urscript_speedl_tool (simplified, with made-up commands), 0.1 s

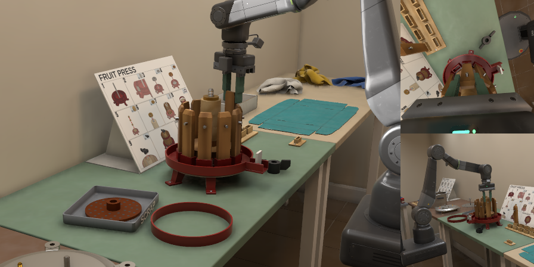R 96 331 1488, 0 100 0, 70 0 -72, 33. Base. Camera 542, 1 28 96, 100 -2 0

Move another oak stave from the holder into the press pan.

speedl(in_tool([-0.003, -0.001, 0.023, 0.00, 0.00, 0.00]), a=5)
rq_move(255)
set_base([0.000, 0.000, 0.00])
